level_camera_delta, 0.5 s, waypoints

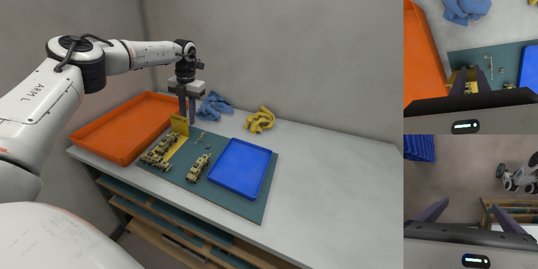R 560 221 -331, 0 100 0, -84 0 55, 128. L -55 387 576, 0 100 0, 89 0 -46, 26. Base. Head 33 39. Camera 466, 0 63 78, 100 0 0

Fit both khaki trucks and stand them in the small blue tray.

R500500500 L499556498500501500500 B500500500
